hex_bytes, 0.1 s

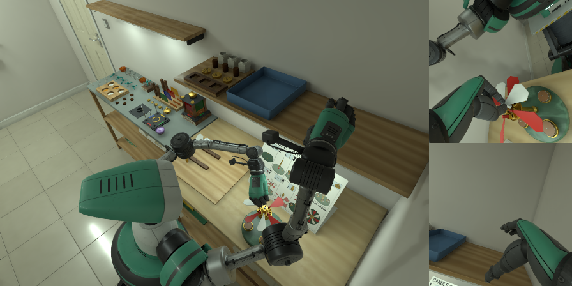R 227 422 481, 18 64 75, 58 -68 45, 96, tips 15 -12 123, 21 106 124, 4 106 125, -13 107 122, -28 104 102. L 107 913 558, 28 95 -12, 27 4 96, 0, tips 15 -38 124, 16 -53 126, 7 -44 67, -10 -42 59, -22 -40 53. Base. Camera 1133, -6 70 71, 100 9 0

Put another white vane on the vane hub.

80080080080080080000080080080080080080080080080080080080080080080080280280B800800800FFF80080080080080080080080080080080080080A80080F800800800
